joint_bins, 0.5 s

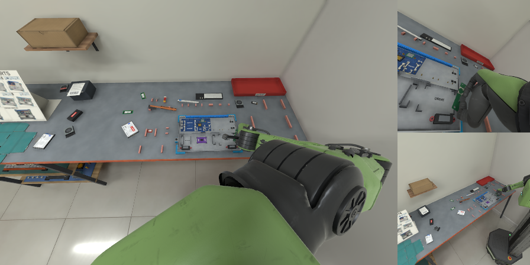R joints -40 57 133 -81 95, 289 -390 69, 3 -4 -100, 60 -80 5, 4, tips 18 33 107, 19 58 109, 6 45 63, -10 43 55. Torso joints 749. Base. Camera 107 -36 689, 44 -27 -86, -53 -85 0

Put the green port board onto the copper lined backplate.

91 198 109 188 180 0 128 128 128 128 128 128 128 128 128 128 128 128 128 128 128 128
